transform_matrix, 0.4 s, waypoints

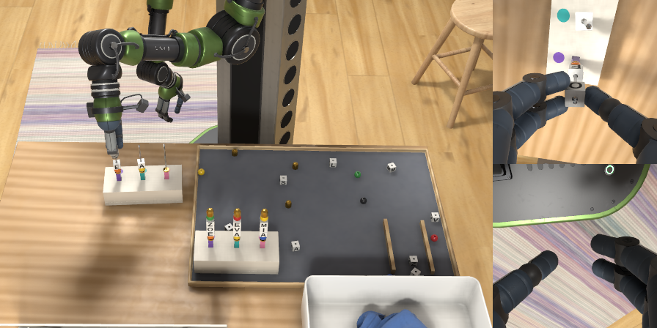R 73 -199 505, 0 0 -100, 100 0 0, 27, tips 0 -23 145, 12 22 147, -12 22 147. L 591 141 971, 0 0 -100, 69 72 -1, 10, tips 0 15 145, 12 -13 146, -12 -12 146. Base. Camera 1283 1043 2102, -54 -42 -73, -63 78 2
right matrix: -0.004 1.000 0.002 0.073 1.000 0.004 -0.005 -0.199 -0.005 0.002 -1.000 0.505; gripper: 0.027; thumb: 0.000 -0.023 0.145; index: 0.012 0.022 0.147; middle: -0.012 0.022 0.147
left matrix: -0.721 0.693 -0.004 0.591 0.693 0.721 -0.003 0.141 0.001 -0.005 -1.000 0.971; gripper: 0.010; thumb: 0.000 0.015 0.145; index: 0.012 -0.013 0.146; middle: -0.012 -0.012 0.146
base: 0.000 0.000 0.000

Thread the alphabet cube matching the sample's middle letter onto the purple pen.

right matrix: -0.004 1.000 0.002 0.073 1.000 0.004 -0.006 -0.199 -0.006 0.002 -1.000 0.505; thumb: 0.000 -0.023 0.146; index: 0.012 0.021 0.147; middle: -0.012 0.021 0.147
left matrix: -0.720 0.693 -0.004 0.591 0.694 0.720 -0.003 0.141 0.001 -0.005 -1.000 0.944; gripper: 0.000; thumb: 0.000 0.013 0.144; index: 0.012 -0.011 0.145; middle: -0.012 -0.010 0.145
